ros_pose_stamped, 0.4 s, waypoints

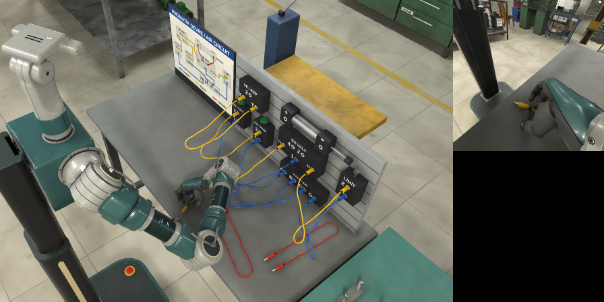R 349 -93 14, -41 -15 -90, -36 93 1, 11, tips 17 29 106, 17 65 108, 7 43 74, -10 40 66, -21 40 59. Base. Camera -76 -871 1277, 41 53 -74, 79 -61 0
pose: {position: {x: 0.3488, y: -0.0926, z: 0.0135}, orientation: {x: 0.177, y: -0.958, z: 0.038, w: 0.222}}
gripper: {position: 0.0108}
thumb: {thumb_x: 0.0172, thumb_y: 0.0285, thumb_z: 0.1064}
index: {index_x: 0.0174, index_y: 0.0654, index_z: 0.1078}
middle: {middle_x: 0.0065, middle_y: 0.0432, middle_z: 0.0743}
ring: {ring_x: -0.0098, ring_y: 0.0404, ring_z: 0.0659}
little: {little_x: -0.0209, little_y: 0.0395, little_z: 0.0594}
base: {forward: 0.0000, left: 0.0000, turn_left: 0.000}

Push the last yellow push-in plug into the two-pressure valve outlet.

pose: {position: {x: 0.3421, y: -0.0925, z: 0.0058}, orientation: {x: 0.168, y: -0.960, z: 0.035, w: 0.223}}
gripper: {position: 0.0107}
thumb: {thumb_x: 0.0172, thumb_y: 0.0286, thumb_z: 0.1064}
index: {index_x: 0.0168, index_y: 0.0656, index_z: 0.1083}
middle: {middle_x: 0.0065, middle_y: 0.0434, middle_z: 0.0738}
ring: {ring_x: -0.0098, ring_y: 0.0404, ring_z: 0.0652}
little: {little_x: -0.0215, little_y: 0.0396, little_z: 0.0588}
